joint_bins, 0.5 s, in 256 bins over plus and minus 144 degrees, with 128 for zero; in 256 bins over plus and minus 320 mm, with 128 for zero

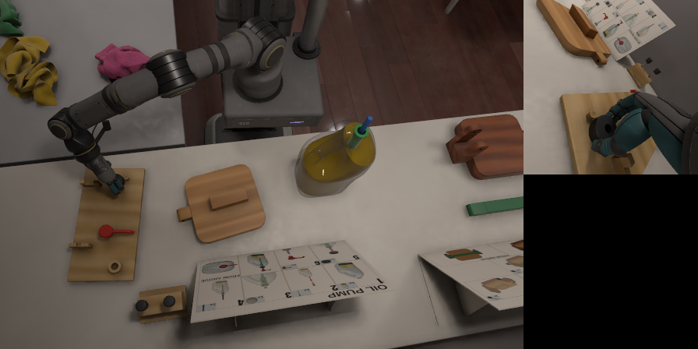R joints 50 67 -33 66 70 79 -130, 325 -415 34, 0 1 -100, 86 50 0, 38, tips 13 11 105, 18 62 105, 3 61 105. Torso joints 508. Base. Camera 685 -77 1020, -35 8 -93, 6 100 6

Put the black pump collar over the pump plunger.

125 122 124 132 128 131 131 70 128 129 128 128 126 128 128 127 128 128 128 128 128
